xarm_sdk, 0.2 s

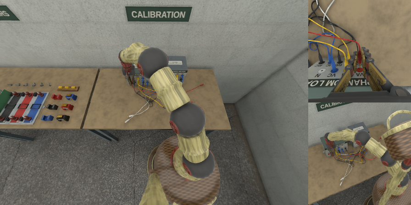R 676 316 120, 0 0 -100, 8 100 0, 10. Base. Camera 45 190 925, 46 -5 -89, -10 -100 0
arm.set_servo_cartesian([676.5, 315.8, 120.5, 179.8, 0.1, 175.1])
arm.set_gripper_position(67)
base.move(0.0, 0.0, 0.0)

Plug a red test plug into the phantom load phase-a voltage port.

arm.set_servo_cartesian([675.9, 314.5, 119.7, 179.8, 0.1, 175.0])
arm.set_gripper_position(1)
